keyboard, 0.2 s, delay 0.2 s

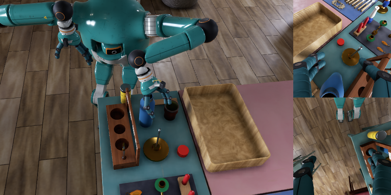R -274 777 831, 0 100 0, 99 0 -15, 126, tips 0 -75 146, 12 74 147, -12 74 147. L 109 851 630, 44 81 -38, -63 -2 -77, 84, tips 0 51 146, 12 -50 147, -12 -50 147. Base. Camera 1069, 5 78 63, 100 -6 0

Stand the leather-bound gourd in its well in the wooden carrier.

L> d24 f26 w37 i7 q1 j9
